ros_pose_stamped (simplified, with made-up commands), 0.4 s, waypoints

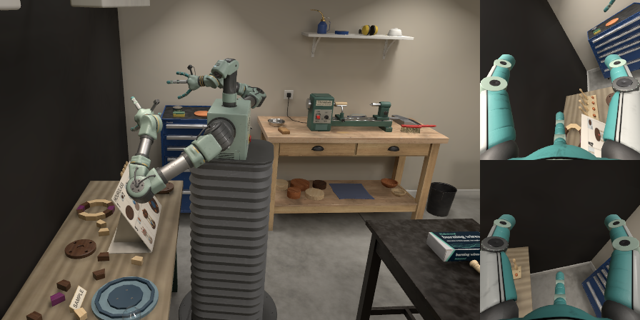R 385 -515 586, 96 -19 -19, -24 -92 -30, 142, tips 0 -82 147, 71 41 147, -71 41 147. L 433 -27 533, 45 -89 -7, -89 -44 -8, 142, tips 0 82 147, 71 -41 147, -71 -41 147. Base. Camera -138 1693 1014, 6 -93 -37, -100 -8 4
right_pose: {position: {x: 0.3852, y: -0.5151, z: 0.5861}, orientation: {x: -0.746, y: 0.192, z: -0.637, w: 0.034}}
right_gripper: {position: 0.1421}
right_thumb: {thumb_x: 0.0000, thumb_y: -0.0818, thumb_z: 0.1467}
right_index: {index_x: 0.0707, index_y: 0.0408, index_z: 0.1467}
right_middle: {middle_x: -0.0707, middle_y: 0.0408, middle_z: 0.1467}
left_pose: {position: {x: 0.4335, y: -0.0265, z: 0.5325}, orientation: {x: 0.607, y: -0.410, z: 0.593, w: 0.334}}
left_gripper: {position: 0.1421}
left_thumb: {thumb_x: 0.0000, thumb_y: 0.0820, thumb_z: 0.1466}
left_index: {index_x: 0.0711, index_y: -0.0410, index_z: 0.1465}
left_middle: {middle_x: -0.0711, middle_y: -0.0410, middle_z: 0.1465}
base: {forward: 0.0000, left: 0.0000, turn_left: 0.000}

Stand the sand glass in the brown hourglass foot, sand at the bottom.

right_pose: {position: {x: 0.3853, y: -0.5155, z: 0.5859}, orientation: {x: -0.745, y: 0.192, z: -0.637, w: 0.034}}
left_pose: {position: {x: 0.4800, y: 0.0311, z: 0.5359}, orientation: {x: 0.653, y: -0.424, z: 0.566, w: 0.269}}
left_gripper: {position: 0.1076}
left_thumb: {thumb_x: 0.0000, thumb_y: 0.0581, thumb_z: 0.1509}
left_index: {index_x: 0.0411, index_y: -0.0241, index_z: 0.1517}
left_middle: {middle_x: -0.0411, middle_y: -0.0241, middle_z: 0.1517}
